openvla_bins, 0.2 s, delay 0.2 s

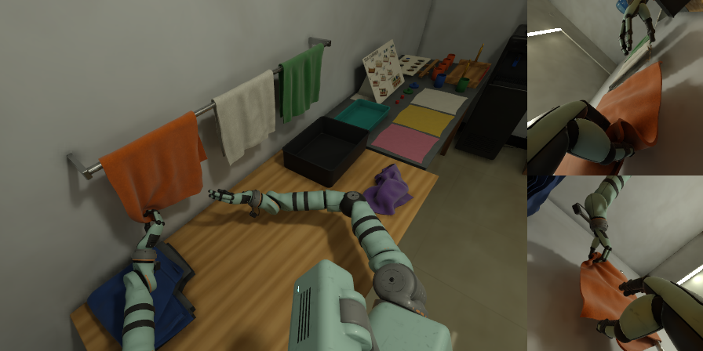R -159 55 939, -88 -39 26, -32 11 -94, 62, tips 16 28 105, 19 101 99, 4 104 102. L -354 113 805, -51 -69 51, -73 67 17, 0, tips 18 -28 106, 15 -40 99, 4 -34 90. Base. Camera 1644, -9 -73 -68

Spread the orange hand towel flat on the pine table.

128 128 128 128 128 128 196 128 128 128 128 128 128 128 128 128 128 128 128 128 128 128 0 128 128 128 128 128 128 128 128 128 128 128 128
